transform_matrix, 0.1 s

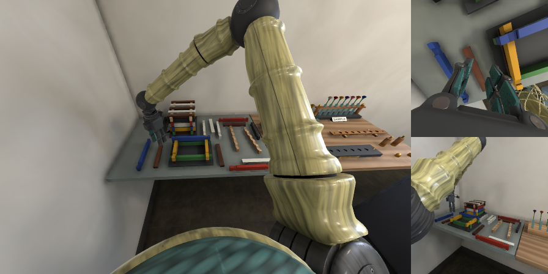R 748 -56 112, 1 -2 -100, -88 -48 0, 38. Base. Head -26 41. Camera 126 -38 621, 68 -33 -66, -44 -90 0
matrix: 0.480 -0.877 0.007 0.748 -0.877 -0.480 -0.018 -0.056 0.019 0.003 -1.000 0.112; gripper: 0.038
base: 0.000 0.000 0.000
head: -0.458 0.717

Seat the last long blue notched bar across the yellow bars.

matrix: 0.625 -0.781 0.013 0.752 -0.781 -0.625 -0.008 -0.027 0.014 -0.005 -1.000 0.107
